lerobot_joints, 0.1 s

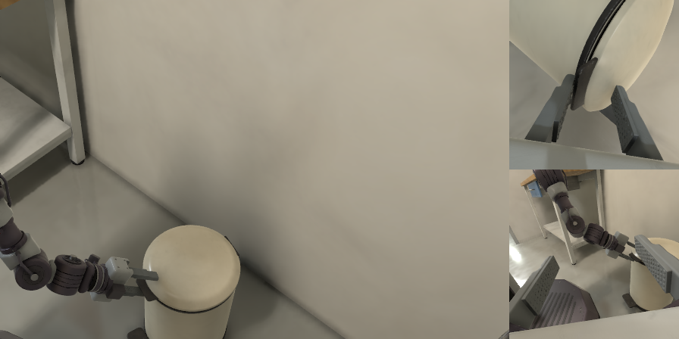R joints 43 45 -109 81 7 56 -152, 324 -78 602, -15 99 -7, 98 16 12, 104. L joints 3 22 -62 54 40 -14 -24, 445 270 369, 81 14 -58, 53 25 81, 48. Torso joints 564. Camera 415 -428 1689, 20 61 -77, 98 -15 14
{"right_j1.pos": 43.1, "right_j2.pos": 45.3, "right_j3.pos": -109.2, "right_j4.pos": 81.0, "right_j5.pos": 7.2, "right_j6.pos": 56.4, "right_j7.pos": -152.1, "right_grip.pos": 100, "left_j1.pos": 3.5, "left_j2.pos": 21.9, "left_j3.pos": -61.6, "left_j4.pos": 54.2, "left_j5.pos": 40.5, "left_j6.pos": -14.1, "left_j7.pos": -24.1, "left_grip.pos": 46, "t1.pos": 564.1}

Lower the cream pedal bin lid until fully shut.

{"right_j1.pos": 43.1, "right_j2.pos": 45.3, "right_j3.pos": -109.2, "right_j4.pos": 81.0, "right_j5.pos": 7.2, "right_j6.pos": 56.4, "right_j7.pos": -152.1, "right_grip.pos": 100, "left_j1.pos": 3.7, "left_j2.pos": 21.4, "left_j3.pos": -61.5, "left_j4.pos": 52.9, "left_j5.pos": 40.3, "left_j6.pos": -13.5, "left_j7.pos": -23.8, "left_grip.pos": 46, "t1.pos": 564.1}
